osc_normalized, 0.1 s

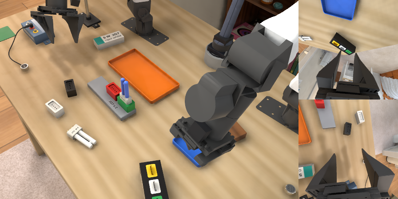R 377 -310 918, 41 30 -86, 91 -9 40, 75. L 405 229 926, 39 -17 -90, 12 98 -13, 39. Camera 726 409 1473, -47 -49 -73, -72 70 0

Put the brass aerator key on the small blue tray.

[0.000, 0.000, 0.000, 0.000, 0.000, 0.000, -1.00, 0.074, -0.095, -0.026, 0.045, -0.018, -0.189, 0.15]
